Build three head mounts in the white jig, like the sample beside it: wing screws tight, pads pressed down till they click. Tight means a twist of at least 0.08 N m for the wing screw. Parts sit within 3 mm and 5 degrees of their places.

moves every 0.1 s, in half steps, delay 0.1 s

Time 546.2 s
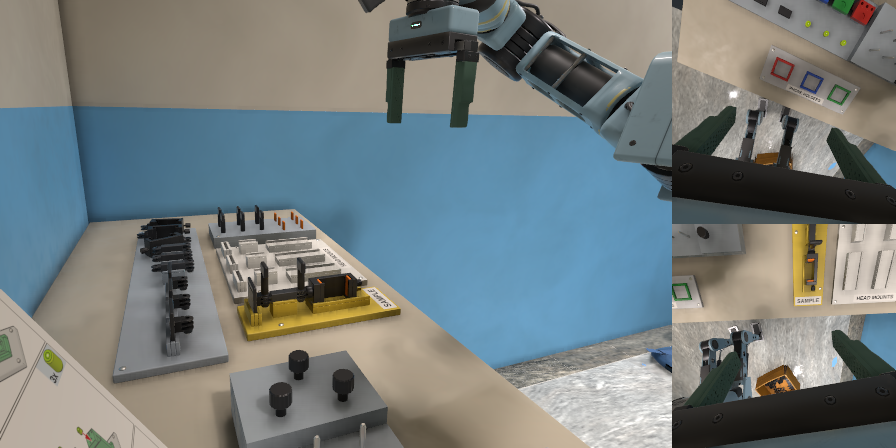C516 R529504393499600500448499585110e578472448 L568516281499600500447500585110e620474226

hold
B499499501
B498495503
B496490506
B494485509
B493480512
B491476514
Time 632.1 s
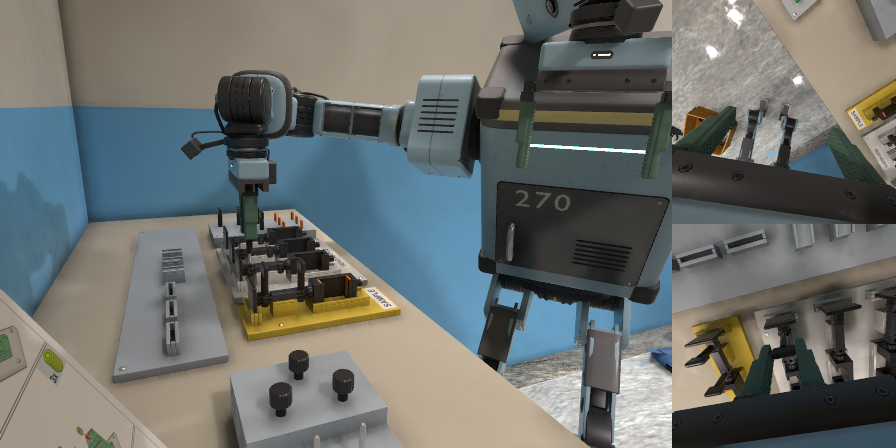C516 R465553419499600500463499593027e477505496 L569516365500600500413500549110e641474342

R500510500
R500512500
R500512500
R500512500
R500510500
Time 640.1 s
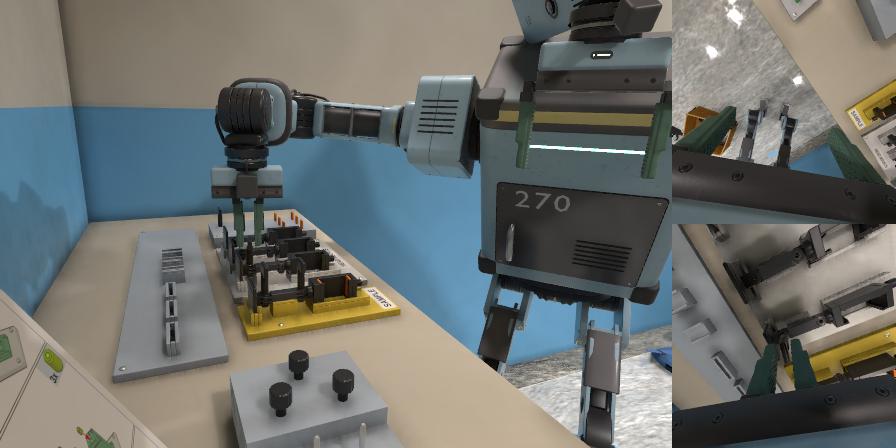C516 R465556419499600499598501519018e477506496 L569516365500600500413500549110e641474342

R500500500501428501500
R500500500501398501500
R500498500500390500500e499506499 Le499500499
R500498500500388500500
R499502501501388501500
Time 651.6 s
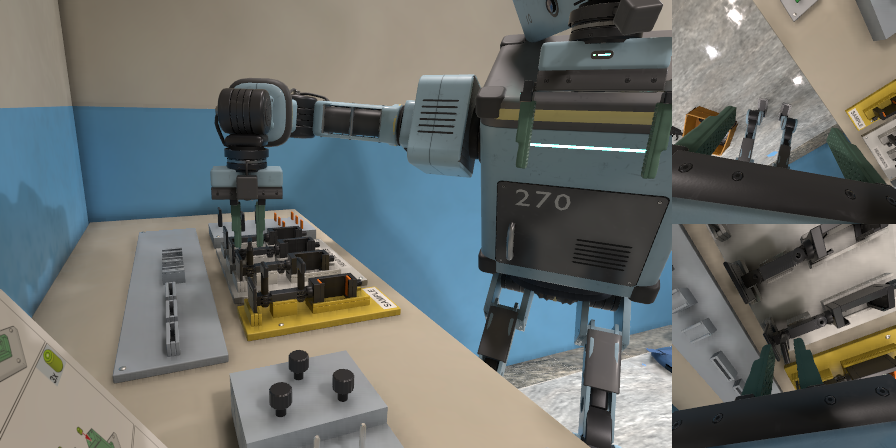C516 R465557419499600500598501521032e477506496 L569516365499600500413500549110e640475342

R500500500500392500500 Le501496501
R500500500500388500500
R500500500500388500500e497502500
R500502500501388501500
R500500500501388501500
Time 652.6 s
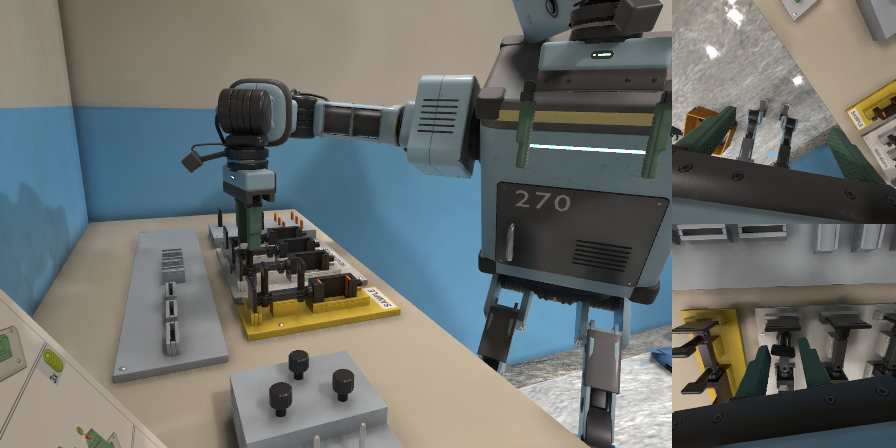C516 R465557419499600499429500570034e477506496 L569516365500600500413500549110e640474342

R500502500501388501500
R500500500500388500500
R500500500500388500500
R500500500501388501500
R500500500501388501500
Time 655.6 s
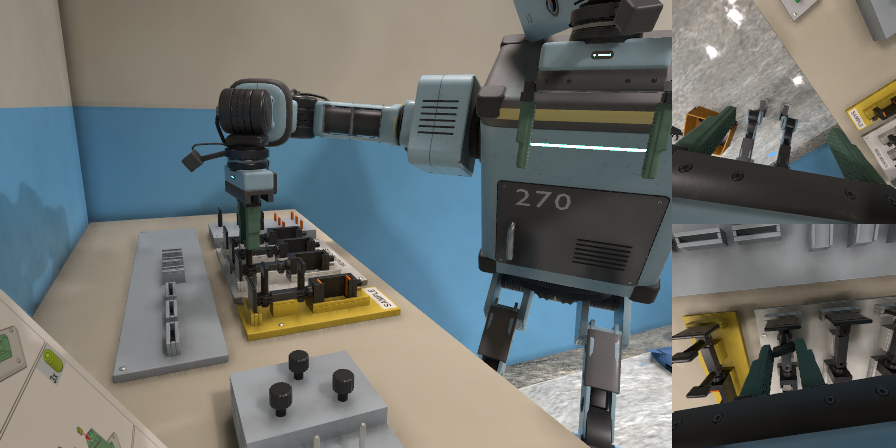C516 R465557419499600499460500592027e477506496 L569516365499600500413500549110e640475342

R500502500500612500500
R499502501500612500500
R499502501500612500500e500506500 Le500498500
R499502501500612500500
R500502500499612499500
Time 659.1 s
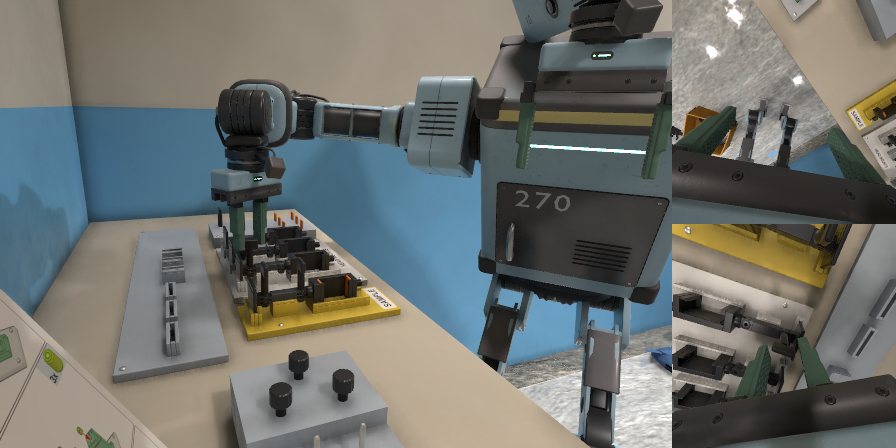C516 R465557419499600500449499414034e477506496 L569516365499600500413500549110e641474342

R500500500501388501500
R500500500500412500466
R500500500500458500500
hold
hold
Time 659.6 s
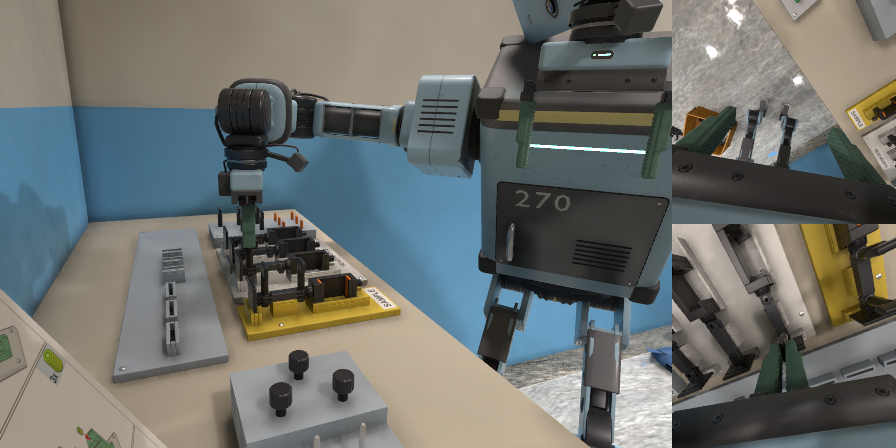C516 R465557419499600500519500402006e477506496 L569516365499600500413500549110e641474342

R500500500500524500500
R500500500500568500500e500508500 Le501500499
R500500500500598500500
R500502500500608500500
R500500500499608499500
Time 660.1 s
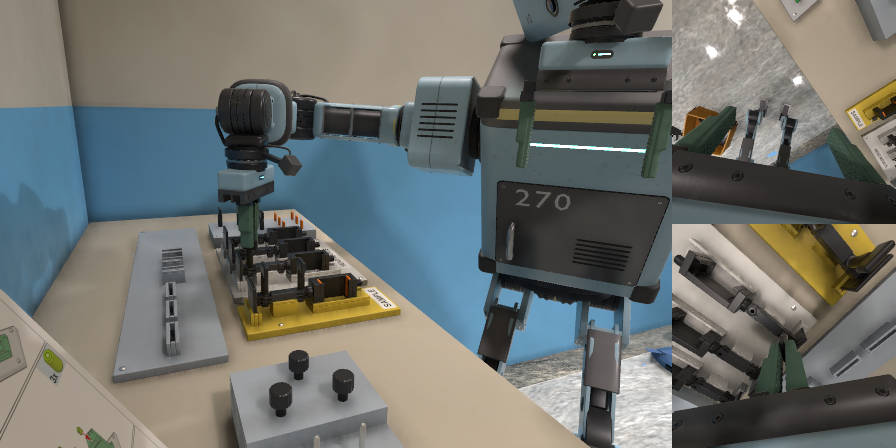C516 R465557419499600500465499406006e477507496 L569516365499600500413500549110e640474342

R500500500499608499500
R500502500500608500500
R500502500500608500500
R500502500500608500500
R499502501499608499500e499506499
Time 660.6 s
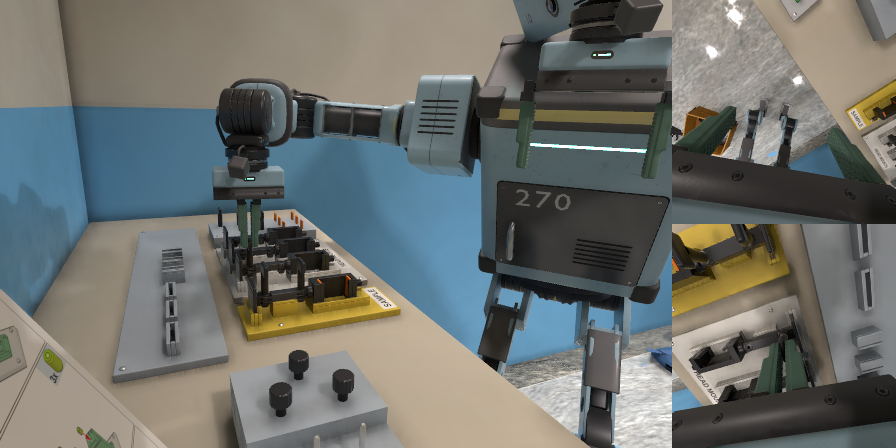C516 R465557419499600499402499482006e477506496 L569516365499600500413500549110e640474342

R499502501499608499500
R499502501500610500500
R500502500501610499500
R500502500501608499500
R500502500500608500500
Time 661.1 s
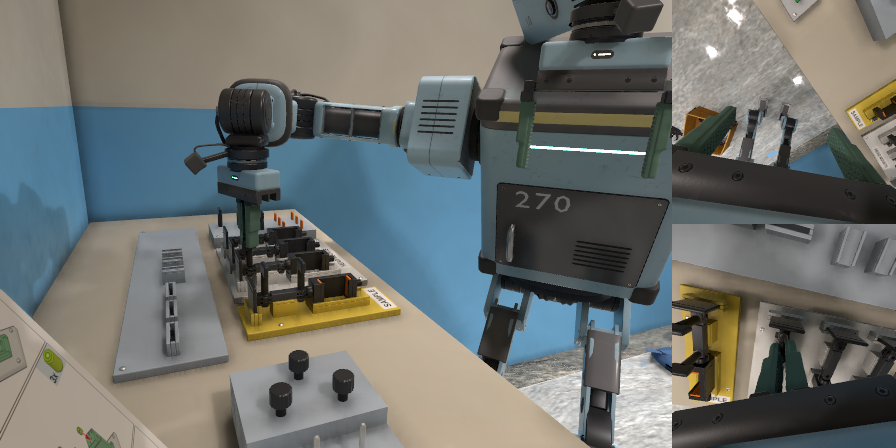C516 R465557419499600500442500582006e477506496 L569516365499600500413500549110e640475342

R500502500500608500500e500506500 Le499500499
R499502501499608499500
R499502501499608499500
R499502501500608500500
R500502500500608500500
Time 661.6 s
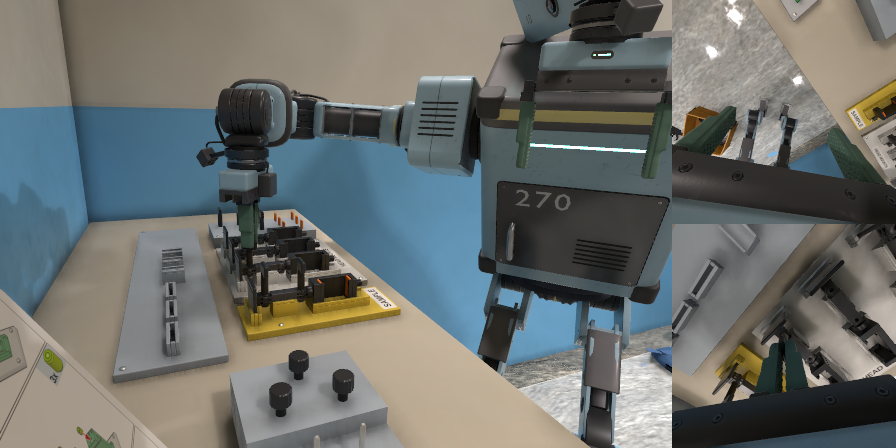C516 R465557419499600499530501595006e477506496 L569516365499600500413500549110e640475342

R499502501500596500500
R499502501500576500500
R499502501500558500500
R499502501500544500500
R499502501500534500500
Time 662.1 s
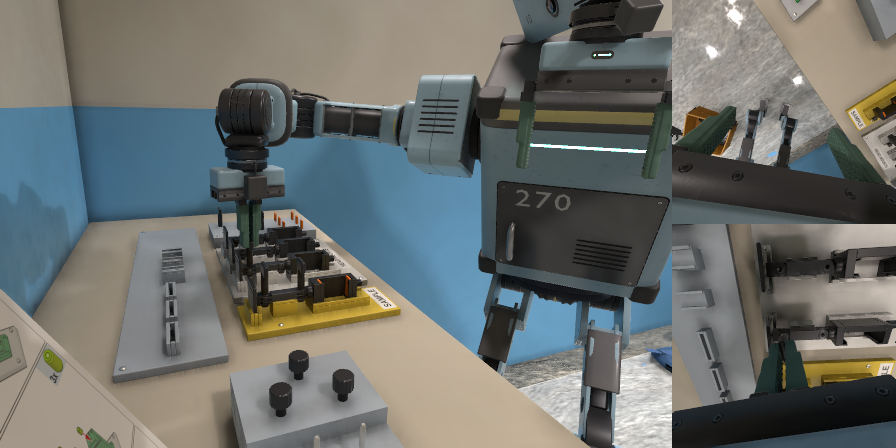C516 R465557419499600499589501547006e477506496 L569516365499600500413500549110e640475342

R499502501500524500500
R499502501500516500500
hold
hold
R499502501500500500528
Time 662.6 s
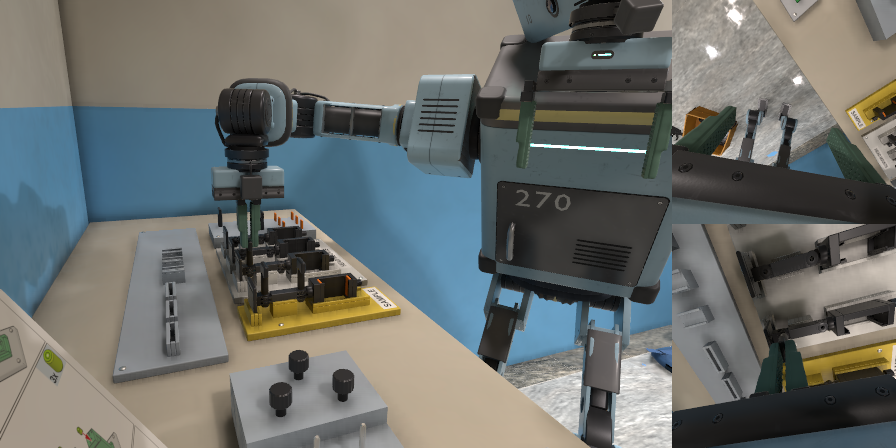C516 R465557419499600499594501535006e477506496 L569516365499600500413500549110e640475342

hold
hold
hold
hold
hold
R499496501500498500504
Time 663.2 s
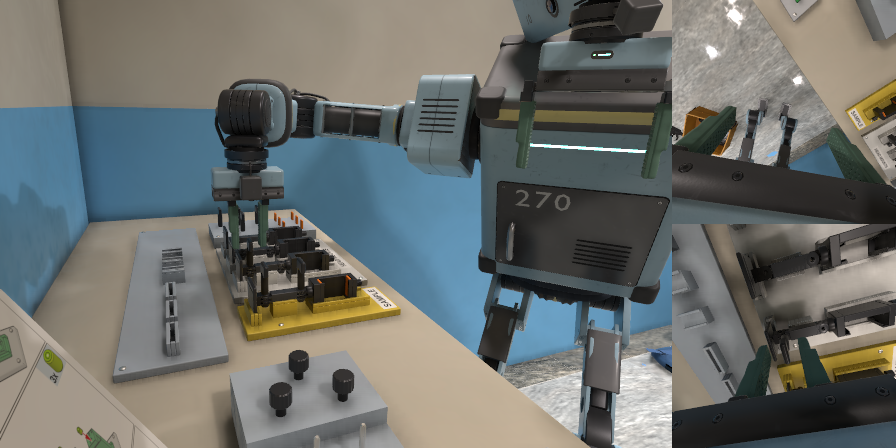C516 R465557419499600499594501535034e477506496 L569516365499600500413500549110e640475342

R493486518500488500500
R483478540500476500500
R470478567501462501500
R462482589501448501500
R459488598501442499500
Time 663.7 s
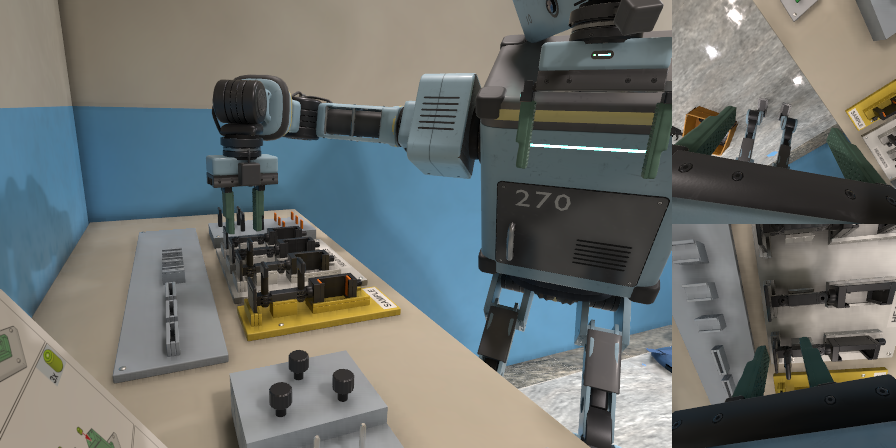C516 R460553430499600500583501555038e480507503 L569516365499600500413500549110e640475342

R458490599501440499500e530520564
R455492599501440501500e531516559
R456496601501440501500e531514554
R456500601501440501500
R456498601501440501500
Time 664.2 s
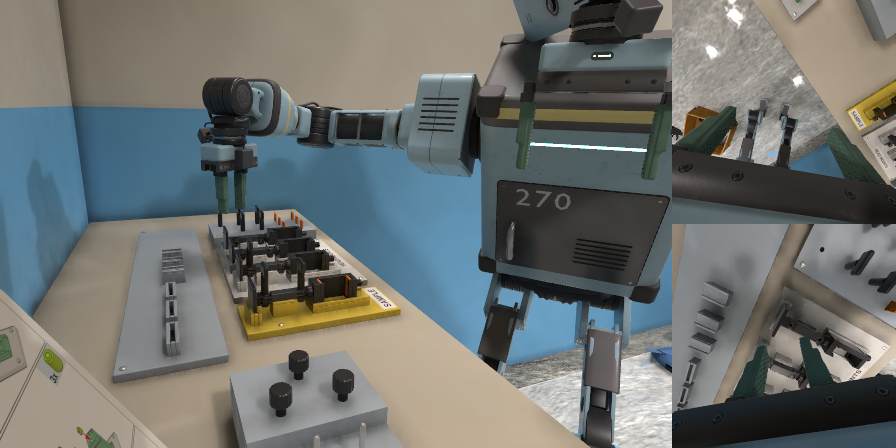C516 R447551461499600499535501594038e490514523 L569516365499600500413500549110e640475342

R456500598501440501500
R458504599503440500500
R458508599503440500500
R458512596501442501500e520500523
R465518581501450501500
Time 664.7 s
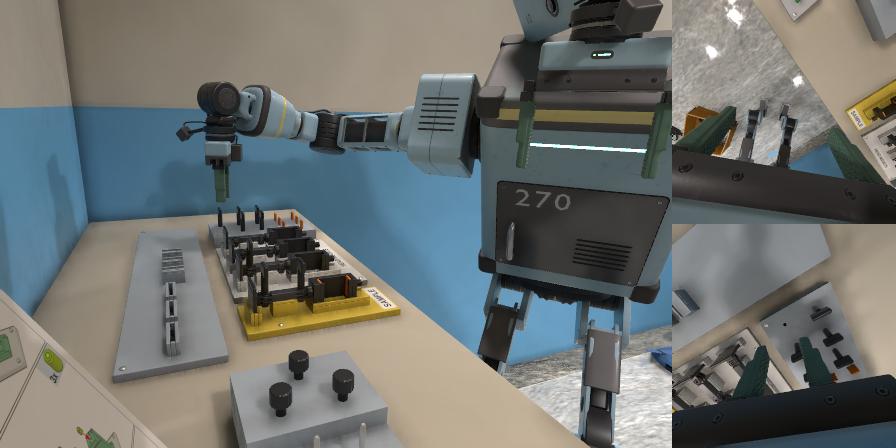C516 R436552485500600499485500599038e496517530 L569516365499600500413500549110e640475342

R473524561501462501500
R486520531500478500500
R496512510
hold
hold
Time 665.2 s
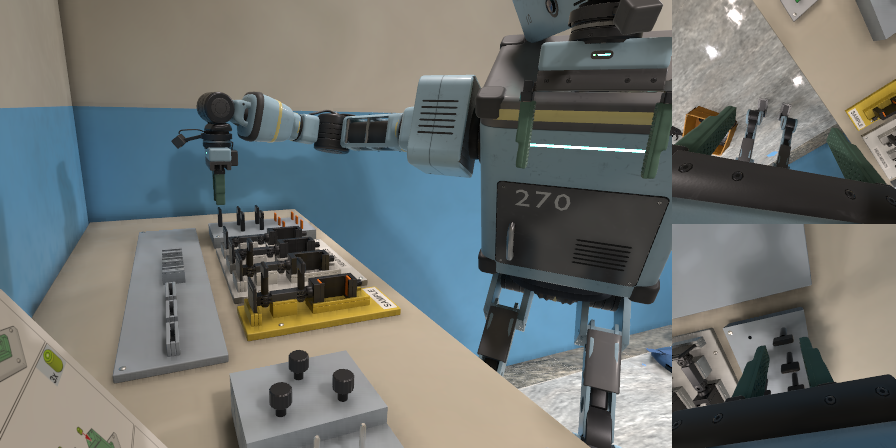C516 R431556496500600499463500593038e499517533 L569516365499600500413500549110e640475342

hold
R500510497
R499520496
R499526499
R500528500
R500522500
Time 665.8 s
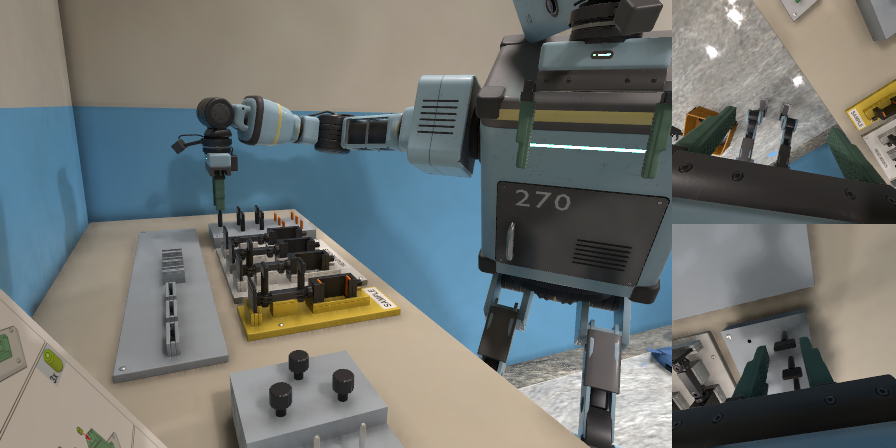C516 R431560496499600500463500593038e499518533 L569516365499600500413500549110e640475342

R500514500
hold
R500502500
R500500500500500500462
hold
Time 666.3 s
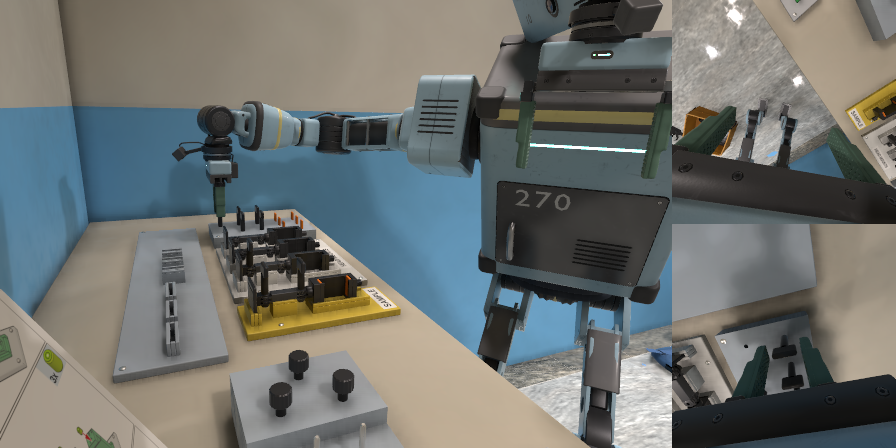C516 R431564496499600499463500593038e499518533 L569516365499600500413500549110e640475342

hold
hold
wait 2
R500492500
R500482500
R499470499
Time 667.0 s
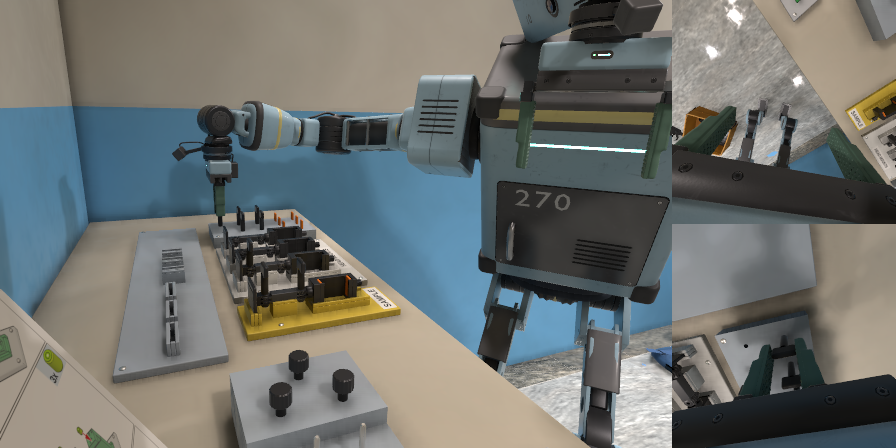C516 R431563496499600499463500593027e499518533 L569516365500600500413500549110e640475342

R501462496
R513462479
R528466458
R544472433e496494496
R552476416e490492490
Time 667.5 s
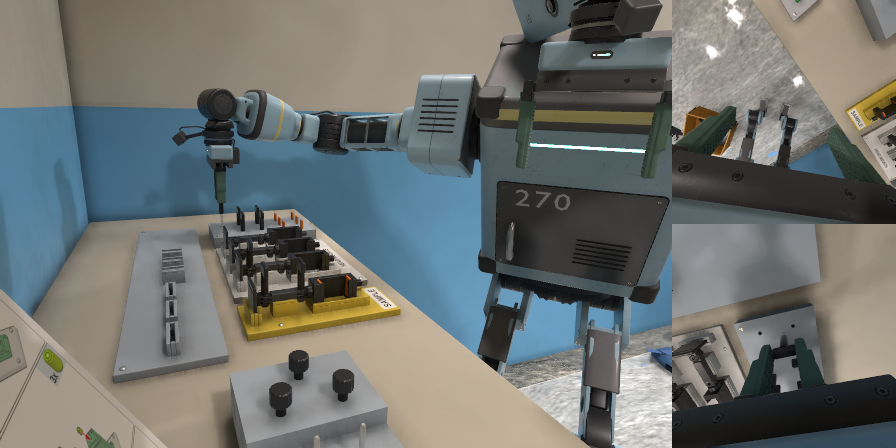C516 R434554491499600500463500593027e498518532 L569516365500600500413500549110e640475342

R556482409e484494484
R558488408e480490480
R559488409
R561490408
R559492407
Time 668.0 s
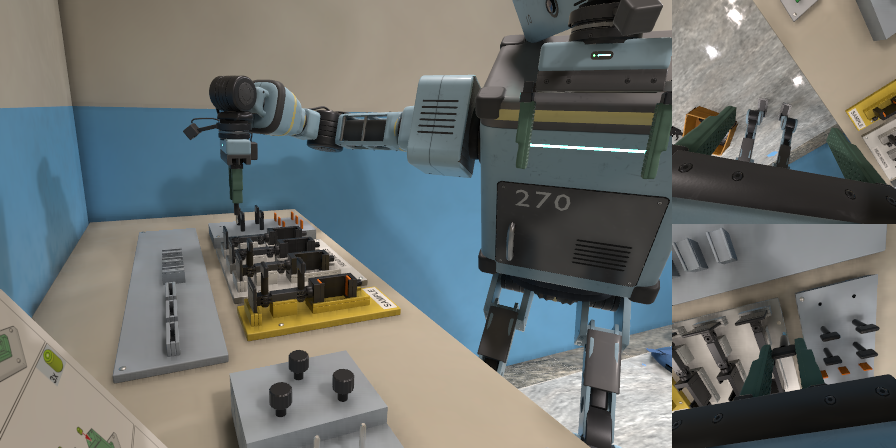C516 R450549467499600500463499593027e494515528 L569516365500600500413500549110e640475342

R558494408
R558496408
R558498408
R558502408
R558506411
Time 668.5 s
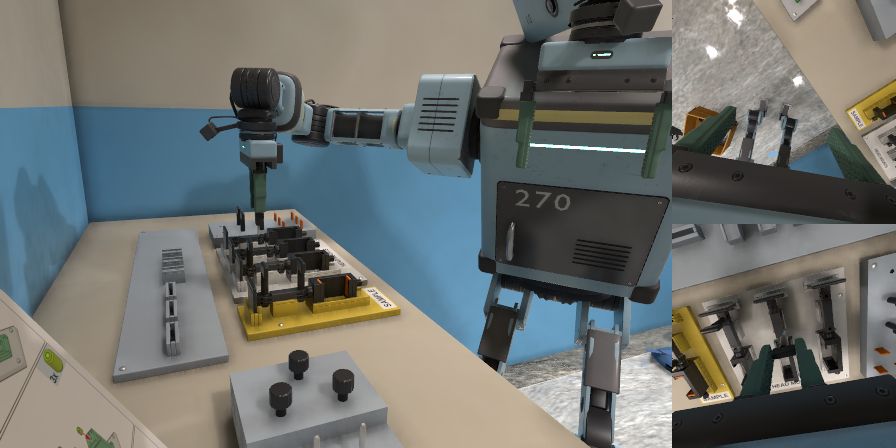C516 R466547442499600500463499593027e485511515 L569516365500600500413500549110e640475342

R548514426500500500500
R537520443
R520518469
R506512492
hold
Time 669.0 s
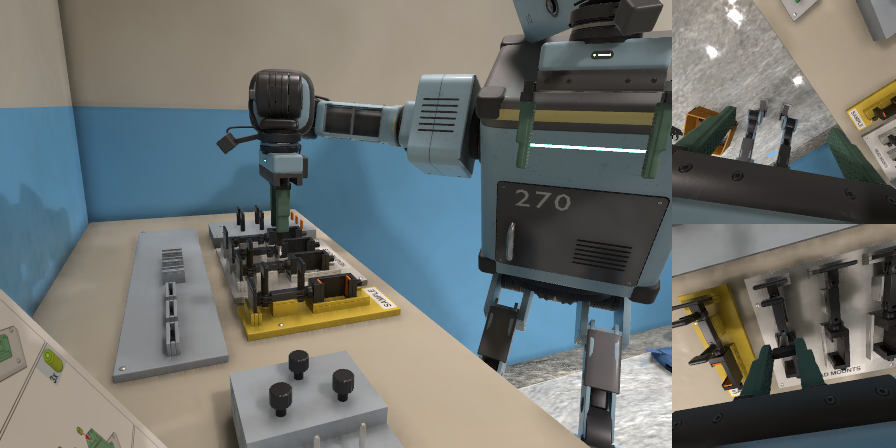C516 R477551424499600501463499593027e479506501 L569516365500600500413500549110e640475342

hold
hold
hold
R500504500
R501508501
R501510501500500497500
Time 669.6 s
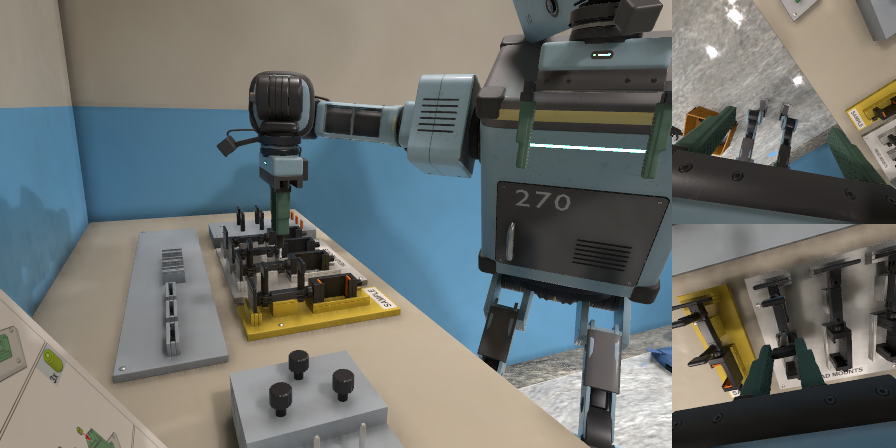C516 R477552424499600500463499593027e479506501 L569516365499600500413500549110e640475342

R500510500
R500510500
R500510500
R500512500
R500512500
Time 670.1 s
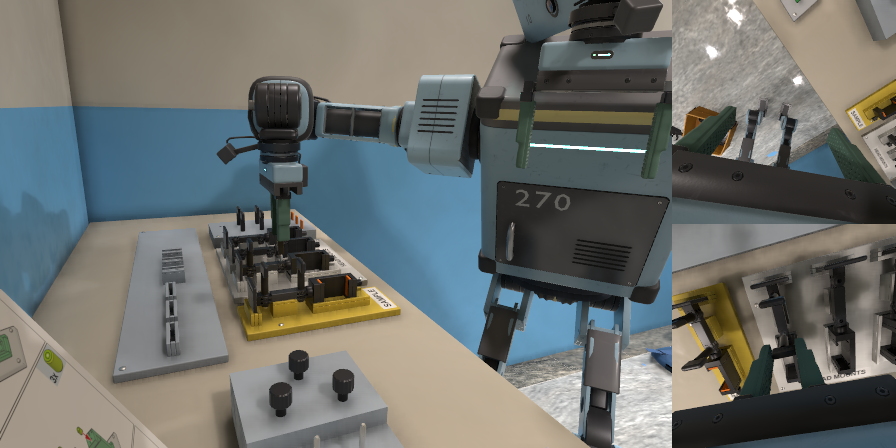C516 R478555424500600500463500593027e479507501 L569516365499600500413500549110e640475342

R500510500
R501510501
hold
R500502500
hold
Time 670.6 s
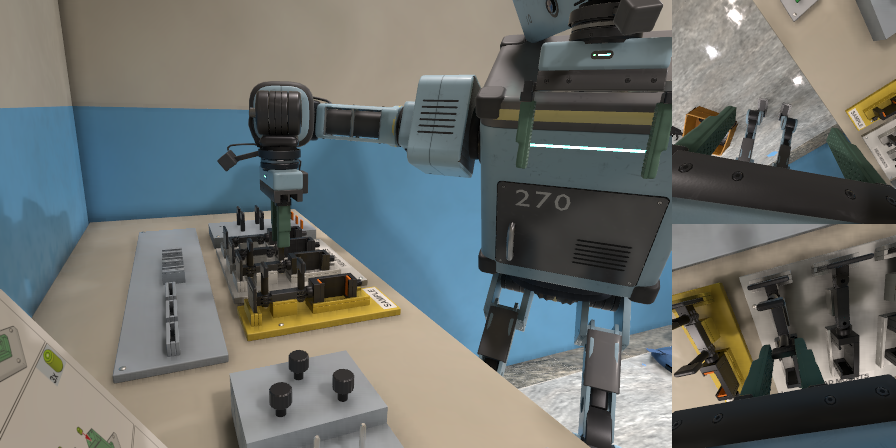C516 R478557424500600500463500593027e479507502 L569516365499600500413500549110e640475342

hold
R500500500500546500500
R500500500500592500500
R500500500500604500500
R500500500500604500500
R500502500500606500500
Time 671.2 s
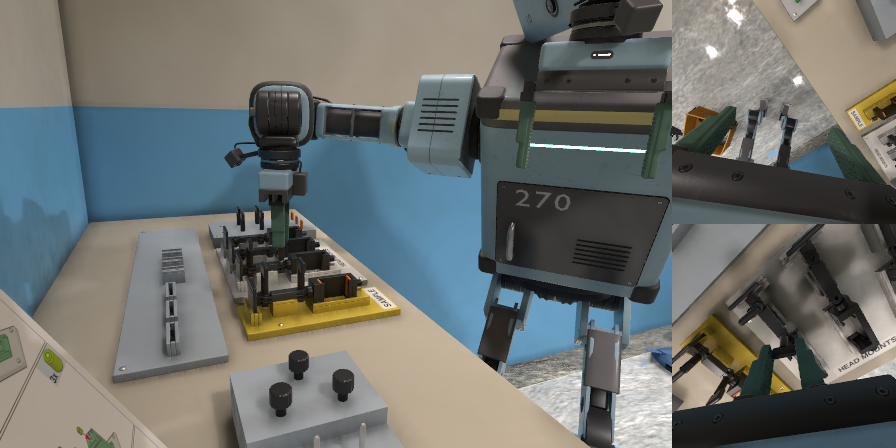C516 R478557424500600500526500597027e479507502 L569516365499600500413500549110e640475342

R500500500500608500500
R500500500500608500500
R500500500500600500510e500506500 Le500498500
R500500500500562500507
hold
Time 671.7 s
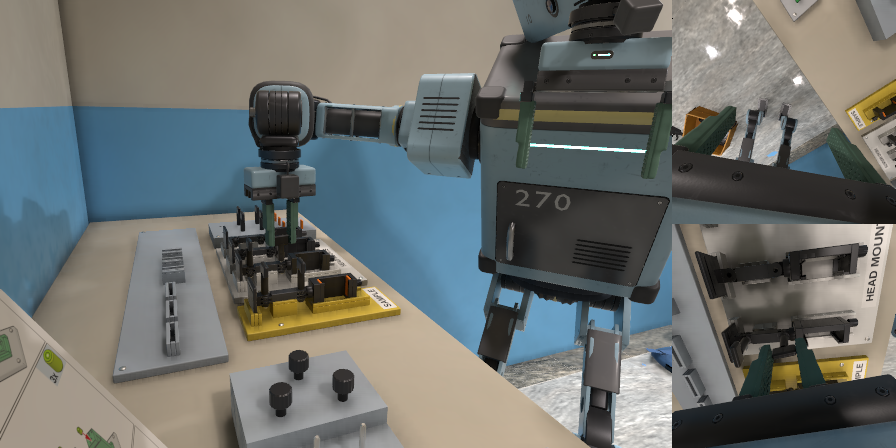C516 R478557424500600500594500535036e479508502 L569516365500600500413500549110e640474342

hold
R500500500500492500500
R500500500500452500500
R500500500500410500500
R500498500500392500500
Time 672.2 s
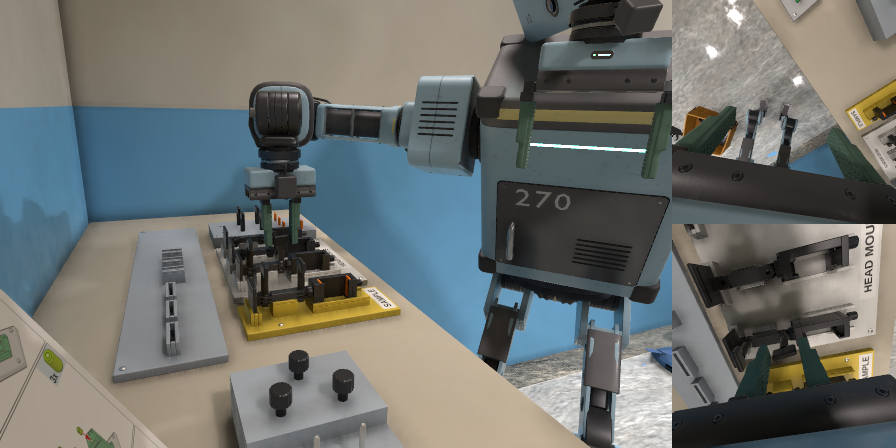C516 R478557424500600500589500546034e479507502 L569516365500600500413500549110e640474342

R500500500500388500500
R500500500500388500500
R500498500500388500500
R500498500500386500500
R500500500500386500500
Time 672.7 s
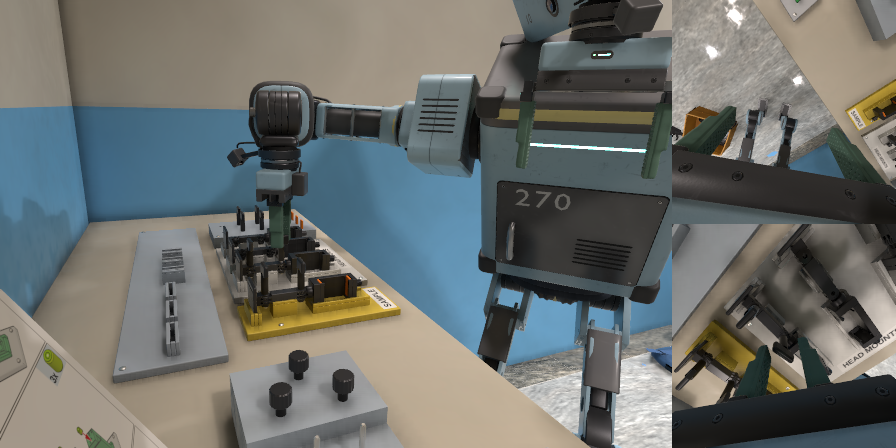C516 R478557424500600500504500600034e479507502 L569516365499600500413500549110e640474342

R500500500500388500500
R500498500500388500500e499506499
R500498500500388500500 Le501496501
R500500500500388500500e500504500 Le501492501
R500500500500388500500
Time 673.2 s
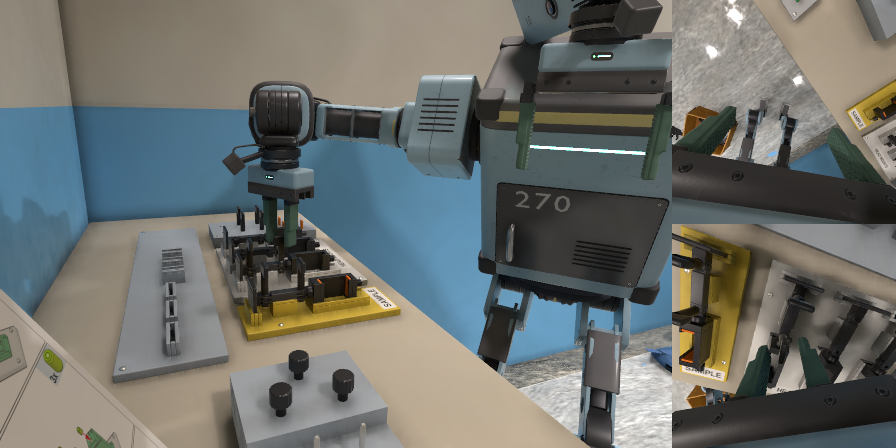C516 R478557424500600500414500551034e479507502 L569516365500600500413500549110e640475342

R500502503501388501500
R499498499500388500500
R500498500500388500500
R500498500500388500500
R500498500500388500500
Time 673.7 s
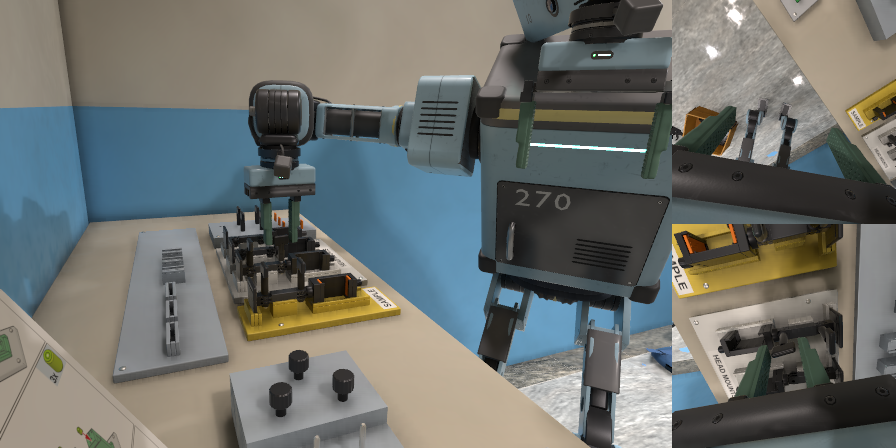C516 R478557424500600500414500449034e479507502 L569516365500600500413500549110e641474342

R500500500500388500500
R500500500500388500489
R500500500500388500500
R500498500500394500471
R500498500500434500500
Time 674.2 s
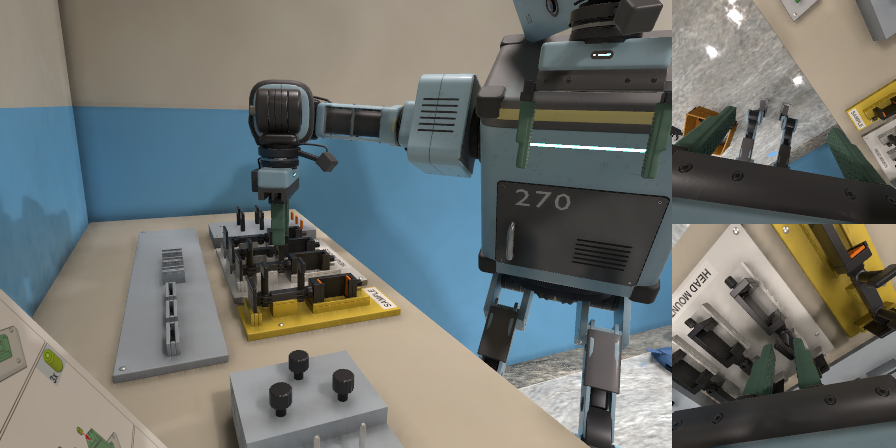C516 R478556424500600500513500401016e479507502 L569516365500600500413500549110e641474342

R500500500500478500500
hold
R500500500500508500500
R500500500500548500500
R500500500500590500500e500508500 Le500500500
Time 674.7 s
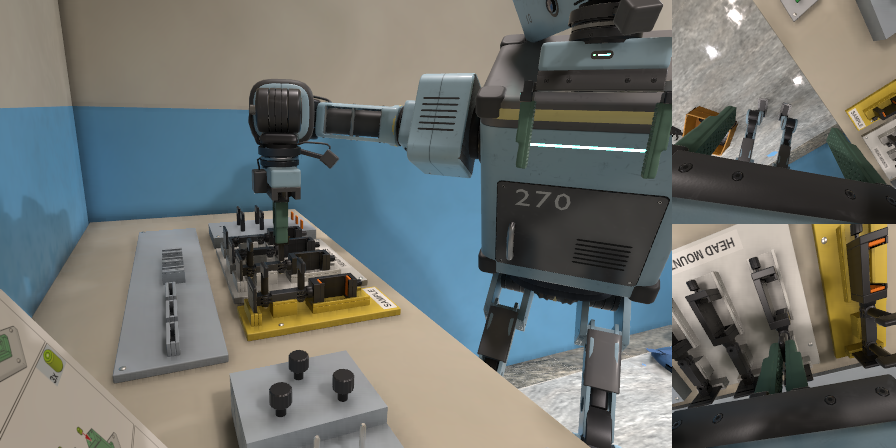C516 R478556424500600500525500403006e479507502 L569516365500600500413500549110e641474342

R500500500500608500500
R500502500500612500500
R500500500500612500500
R500500500500612500500
R500502500500614500500
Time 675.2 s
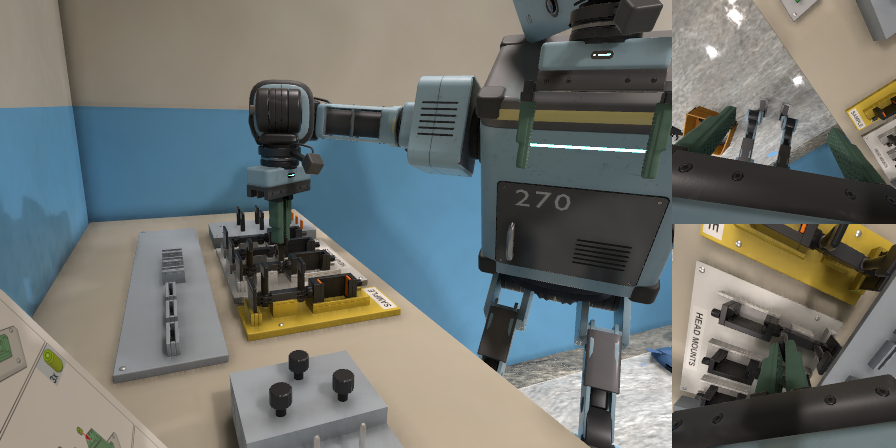C516 R478556424500600500438500422006e479507502 L569516365500600500413500549110e641474342

R500500500500614500500
R500500500500612500500
R500502500500612500500
R500500500500612500500
R500500500500612500500
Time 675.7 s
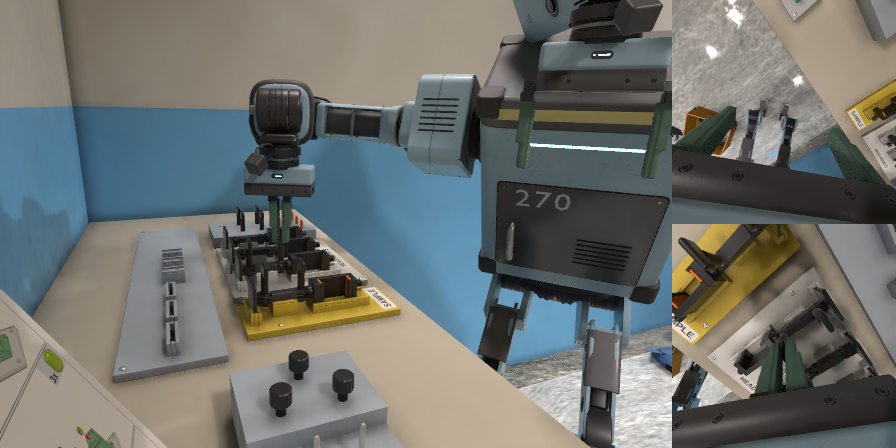C516 R478556424499600500404499528006e479507502 L569516365499600500413500549110e641474342

R500502500500612500500
R500502500500612500500e500506500 Le500498500
R499502501500612500500
R499502501500614500500
R499502501500614500500
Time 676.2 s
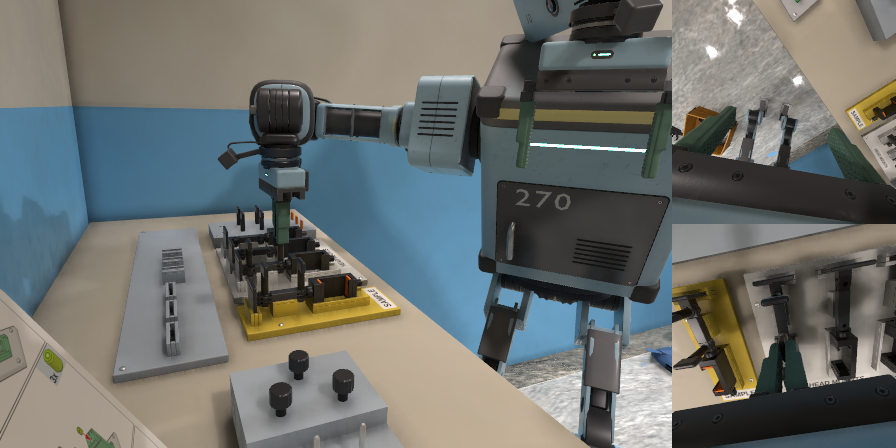C516 R478556424500600500467500594006e479507502 L569516365499600500413500549110e641474342

R500502500500612500500
R500502500500612500500
R500502500500612500500
R499502501500612500500
R499502501501604499500
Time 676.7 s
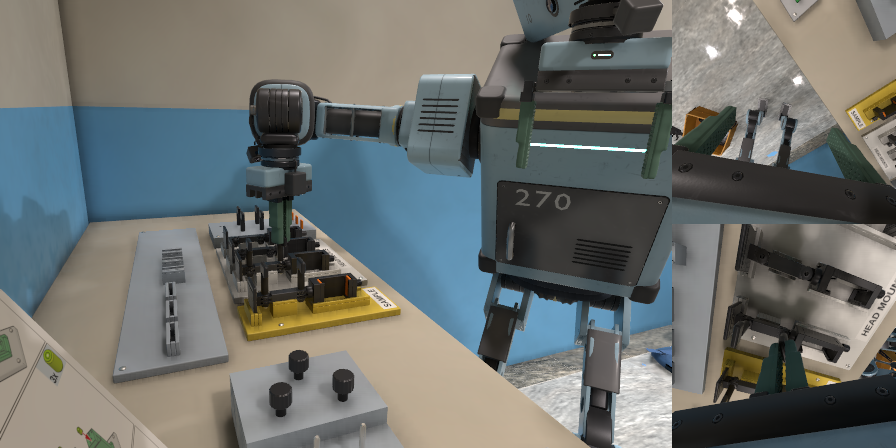C516 R478556424499600500568501574006e479507502 L569516365500600500413500549110e641474342

R500502503501566499500
R501502501
hold
hold
R499502501501500501512
